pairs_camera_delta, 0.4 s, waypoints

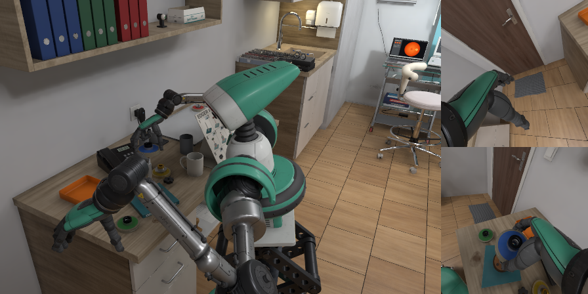R -282 4 1408, 4 99 12, -98 6 -20, 82, tips 15 -1 125, 24 95 126, 6 96 125, -10 43 56, -22 42 51. L -272 206 765, -3 89 46, 99 9 -12, 96, tips 15 12 123, 21 -106 124, 4 -106 125, -13 -107 122, -28 -104 102. Base. Camera 914, 3 -89 -46

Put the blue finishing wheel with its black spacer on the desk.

R: position x=-33 y=-18 z=+54 rotation rx=-0.1 ry=+1.5 rz=+0.6 grip=-15 thumb thumb_x=+1 thumb_y=+26 thumb_z=+0 index index_x=-1 index_y=-13 index_z=+1 middle middle_x=+0 middle_y=-14 middle_z=-1 ring ring_x=+0 ring_y=+0 ring_z=+0 little little_x=+1 little_y=-1 little_z=+1 | L: position x=+0 y=+0 z=+0 | base forward=+0 left=+0 turn_left=+0.0
